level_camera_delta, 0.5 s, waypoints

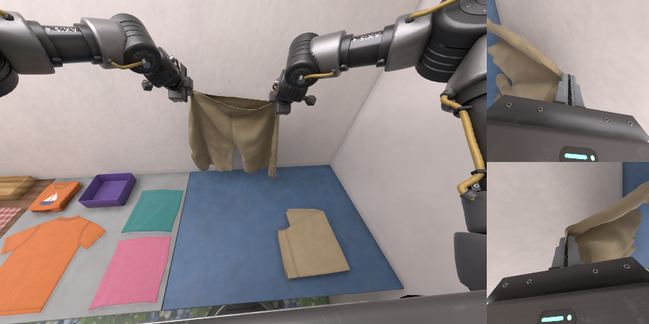R 136 299 613, 3 62 79, -1 79 -62, 3. L -213 261 633, 3 62 79, 2 -79 62, 3. Base. Camera 837, 0 72 70, 100 0 0

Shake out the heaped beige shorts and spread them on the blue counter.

R504517520504502501497 L504518524504502500498 B500500500
